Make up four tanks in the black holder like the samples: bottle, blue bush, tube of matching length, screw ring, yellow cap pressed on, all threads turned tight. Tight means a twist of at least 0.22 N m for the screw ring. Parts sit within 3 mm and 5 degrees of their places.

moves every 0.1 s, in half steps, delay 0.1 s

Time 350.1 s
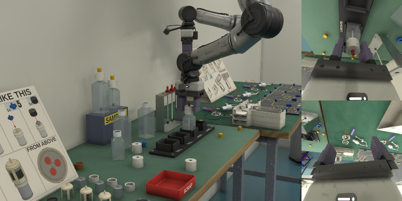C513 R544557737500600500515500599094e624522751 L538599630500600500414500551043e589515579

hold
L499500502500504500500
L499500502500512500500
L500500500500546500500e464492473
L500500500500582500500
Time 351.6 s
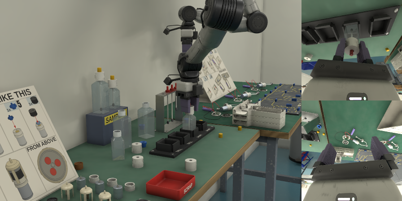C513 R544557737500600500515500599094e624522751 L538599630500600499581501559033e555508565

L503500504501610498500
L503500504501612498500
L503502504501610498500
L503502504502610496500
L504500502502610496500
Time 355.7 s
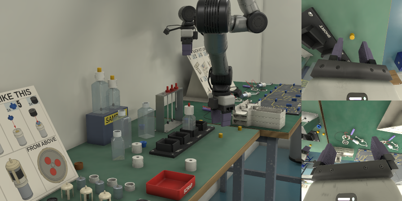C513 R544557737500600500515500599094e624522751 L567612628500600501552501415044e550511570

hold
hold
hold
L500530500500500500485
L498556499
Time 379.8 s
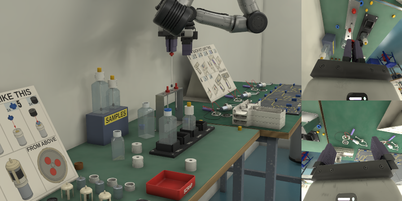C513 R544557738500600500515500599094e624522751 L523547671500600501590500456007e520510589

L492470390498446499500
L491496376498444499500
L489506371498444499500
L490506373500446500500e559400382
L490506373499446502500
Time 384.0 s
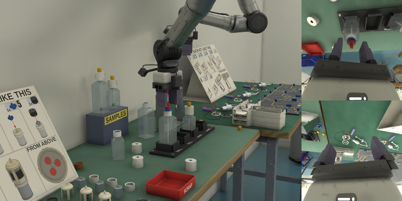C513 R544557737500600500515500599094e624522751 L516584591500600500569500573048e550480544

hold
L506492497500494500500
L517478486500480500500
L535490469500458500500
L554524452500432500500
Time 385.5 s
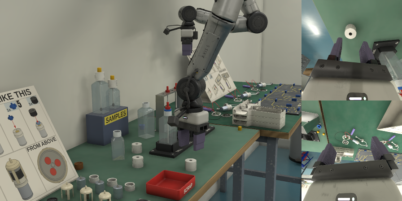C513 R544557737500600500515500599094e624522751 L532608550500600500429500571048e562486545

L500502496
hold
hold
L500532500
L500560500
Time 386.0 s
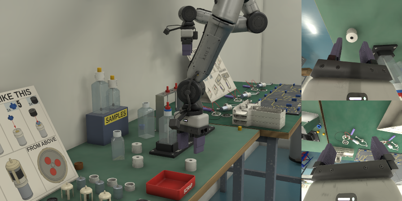C513 R544557737500600500515500599094e624522751 L531609549500600500427500569048e562487546

L501562507
L501546503
L501524498
hold
hold
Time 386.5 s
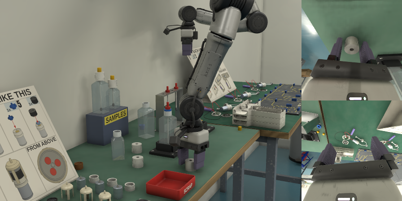C513 R544557737500600500515500599094e624522751 L532621550500600500427500569048e561499555

hold
L500500500499500497474
hold
L500500500500500500500
L500500500
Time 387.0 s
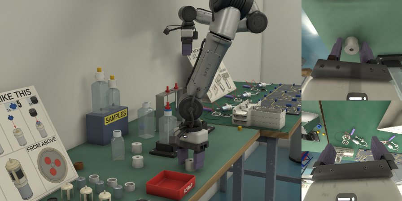C513 R544557737500600500515500599094e624522751 L531621549501600500428501569048e560499555

hold
hold
hold
hold
L500494500500498500500
L499464502500488500500
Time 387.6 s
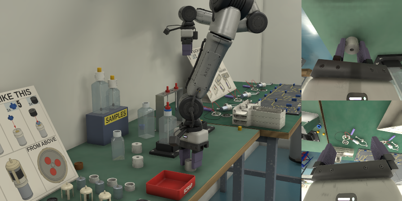C513 R544557737500600500515500599094e624522751 L531621549500600500428500569033e561499555

L499428506500476500500
L492400518500460500500e526416441
L485390540502448501500e526416448
L476394564502444501500
L469406581500442500500
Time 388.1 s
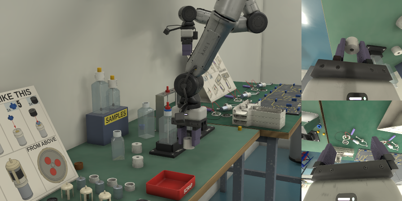C513 R544557737500600500515500599094e624522751 L530602554500600500411500546033e565483544

L464418594501442498500
L464424599503442499500
L463428601502442501500
L462434598500444500500
L467462585500456500500
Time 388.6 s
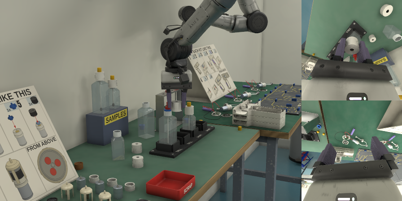C513 R544557737500600500515500599094e624522751 L522581575500600500400500501033e567477541

L476490564500472500500
L489502537500486500500
hold
L498500499
hold
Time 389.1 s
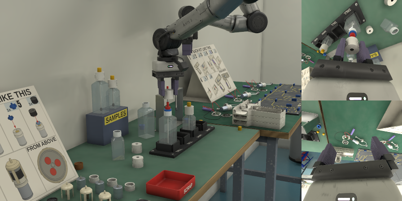C513 R544557737500600500515500599094e624522751 L516575592500600500404500472033e569486546

L500504500
L500516500
L498530499
L497540501
L500546500e499526518
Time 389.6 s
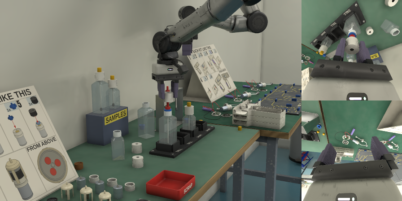C513 R544557737500600500515500599094e624522751 L516578591500600500404500472033e569489547

L502540501
L500526500500508500500
L501514498500548500500
L500506500500594500500
L500504500500616500500
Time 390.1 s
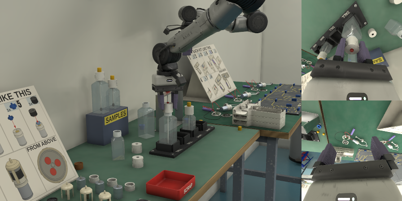C513 R544557737500600500515500599094e624522751 L516586591500600500401500486033e568492550

L500504500500620500500
L500504500502622501500
L500504500502622501500
L500504500500620500500
L499504502500620500500
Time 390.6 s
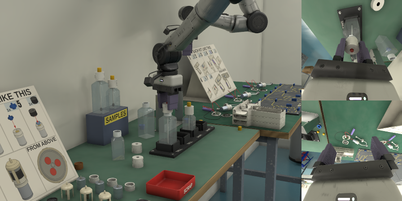C513 R544557737500600500515500599094e624522751 L516586591500600500442501581033e557486546

L500506500500622500500
L500506500502622501500
L502506501501620498500
L501506503500620500500
L501506503500622500500e469488499
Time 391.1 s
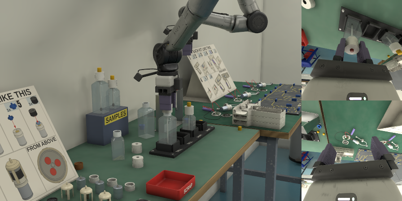C513 R544557737500600500515500599094e624522751 L516586591500600499547501588033e550482545

L501506503501622498500
L501506503501622498500
L503506504500620500500
L503506504500620500500
L503506504501622498500
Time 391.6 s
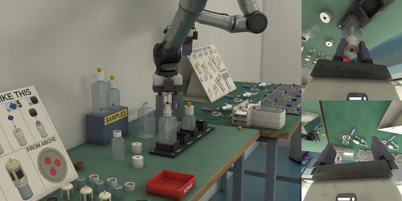C513 R544557737500600500515500599094e624522751 L515587591499600500600501497033e543479545

L504506502501622498500
L504506502500622500500
L504506502500620500500
L504506502500612500500
L504504502501572498500
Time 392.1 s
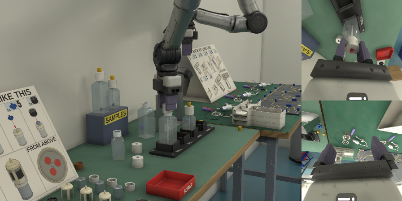C513 R544557737500600500515500599094e624522751 L515587591499600500542501409033e538476545

L504504502500528500500
hold
hold
L502500501
hold
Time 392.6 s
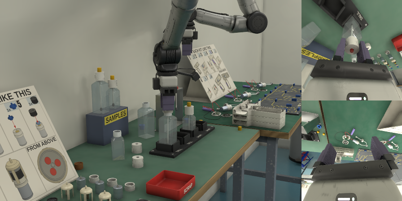C513 R544557737500600500515500599094e624522751 L515587591499600500511500401033e536476546

hold
hold
L502502501500498500510
L502504501501486498500
L502506501501446498500
L502504501500404500500
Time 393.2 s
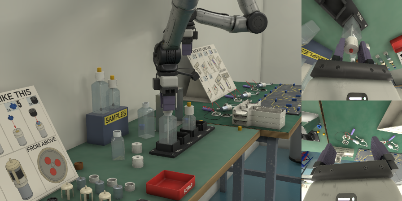C513 R544557737500600500515500599094e624522751 L515587591500600501520501402041e536476546

L503506499498384499500
L503506499498380499500
L500502500500378500500
L500498500500380500500
L500500500500380500500
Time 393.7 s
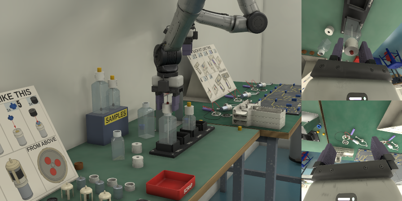C513 R544557737500600500515500599094e624522751 L516587591500600500595500470043e542479545

L500500500500380500500
L500500500500380500500
L500500500500380500500
L500500500500380500500
L501500498500382500500e520510502
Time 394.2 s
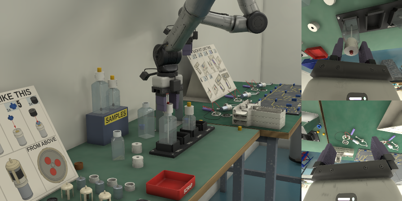C513 R544557737500600500515500599094e624522751 L516587591500600500577500564043e548482545

L500500500500382500500
L499500502500380500500
L502502501500380500500
L500500500500380500500
L500500500500380500500
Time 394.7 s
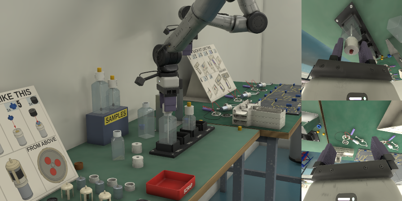C513 R544557737500600500515500599094e624522751 L516587591500600500466500594043e555485546

L500500500500380500500
L500502500500382500500e534522512
L500500500500382500500
L500500500498380499500
L502500501498388499500
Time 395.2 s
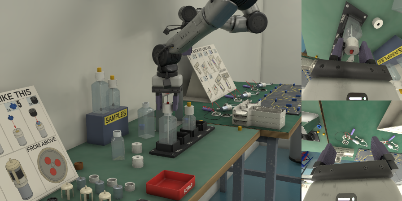C513 R544557737500600500515500599094e624522751 L516587591500600501401500511043e564491549

L500502500499430502500e526518515
L498500499499474502500
hold
hold
L502500501500498500479
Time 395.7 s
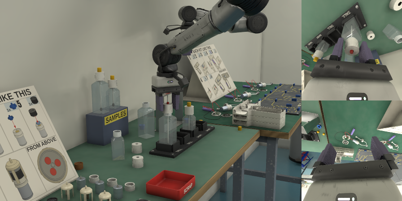C513 R544557737500600500515500599094e624522751 L516587591500600500405500469043e571495552

L500500500500494500500
L500500500500498500500
L502500501500512500500
L502500501500552500500
L500500500500590500500
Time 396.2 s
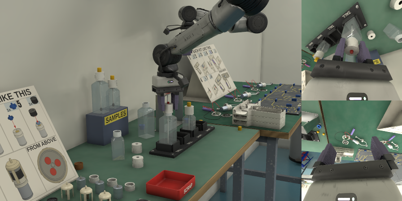C513 R544557737500600500515500599094e624522751 L516587591500600500403500474034e571495552

L498502499500606500500
L500502500501610498500
L500500500501610498500
L500500500500610500500
L499500502500610500500
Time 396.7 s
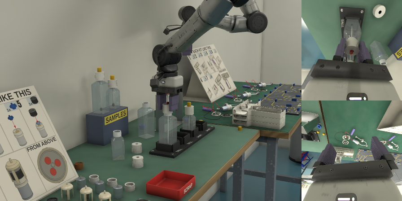C513 R544557737500600500515500599094e624522751 L516587591500600500425501567033e561489547

L499500502500610500500
L499500502501610498500
L500500500503610499500
L502500501503610499500
L501500503500610500500e470484497
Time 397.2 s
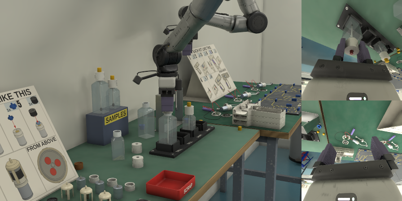C513 R544557737500600500515500599094e624522751 L516588591500600499518501598033e553484546

L501500503500610500500
L501500503501610498500
L502502501501610498500
L502500501501610498500
L502500501501610498500
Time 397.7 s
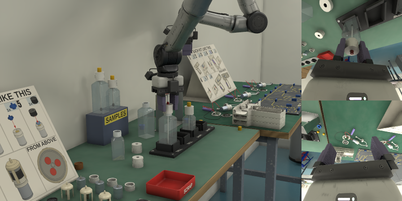C513 R544557737500600500515500599094e624522751 L516588591499600499589501545033e546481545

L502500501501610498500
L501502503501610498500
L502502501501610498500
L502500501501610498500
L502500501501610498500
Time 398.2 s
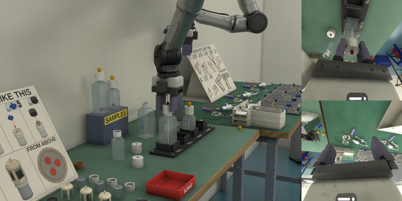C513 R544557737500600500515500599094e624522751 L516588591499600500579501439033e541478546

L500500500500612500500
L500500500500604500500
L500500500500564500500
L499500502500524500500
hold
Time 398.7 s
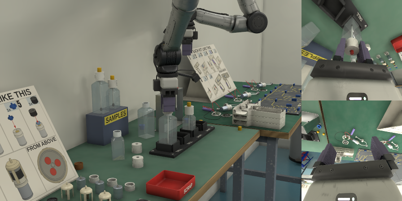C513 R544557737500600500515500599094e624522751 L516588591500600500512500401033e536476546

hold
L500500500500496500510
L500500500500486500500
L500500500500446500500
L500500500502404501500
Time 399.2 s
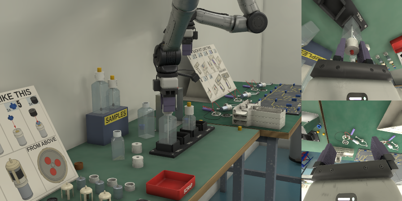C513 R544557737500600500515500599094e624522751 L516588591500600500519500402033e536477546

L500500500502384501500
L501500498500382500500
L500500500500380500500
L500500500500380500500e514508499
L500500500500380500500
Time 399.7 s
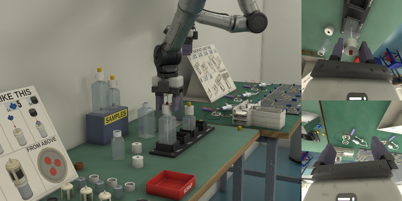C513 R544557737500600500515500599094e624522751 L516588591500600500595500470043e542479545

L499500502500380500500
L502500501500380500500
L500500500500380500500
L500500500500382500500
L500500500500382500500
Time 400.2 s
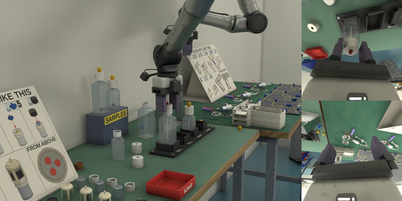C513 R544557737500600500515500599094e624522751 L516588591500600500577500564043e547482545

L500500500500380500500
L500500500500380500500
L500502500500380500500
L500502500500380500500
L502500501500380500500e528516507
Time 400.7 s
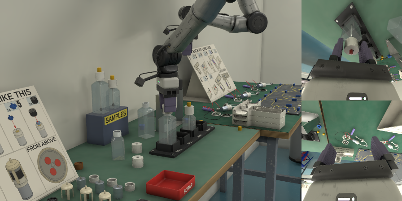C513 R544557737500600500515500599094e624522751 L516588591500600500476500597043e555486546

L500500500500380500500
L500500500500382500500
L502500501500382500500
L500500500500380500500
L500500500500388500500
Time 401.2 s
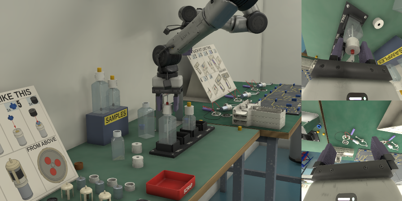C513 R544557737500600500515500599094e624522751 L516588591501600501403500522043e565491549

L500500500497430501500e526518515
L500500500497474501500
hold
hold
L502500501500498500479
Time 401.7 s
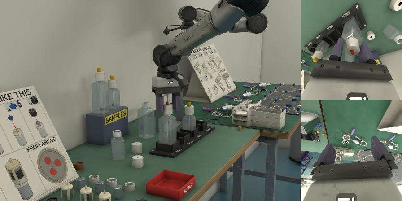C513 R544557737500600500515500599094e624522751 L516588591500600500405500469043e571495552

L500500500500496500500
L500500500500500500500
L500500500500512500500
L499500502500550500500
L499500502500588500500
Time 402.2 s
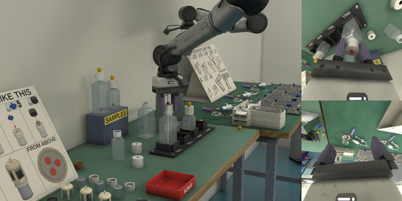C513 R544557737500600500515500599094e624522751 L516588591500600500403500475033e571495552

L500500500501606498500
L500500500501610498500
L500500500502610501500
L500500500502610501500
L500500500501610498500
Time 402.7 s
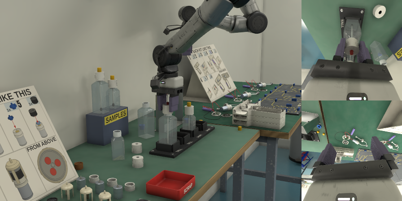C513 R544557737500600500515500599094e624522751 L516588591500600500419500559033e561489548

L499500502501610498500
L499500502500610500500e464482494
L502500501500610500500
L500500500501610498500
L500500500501610498500
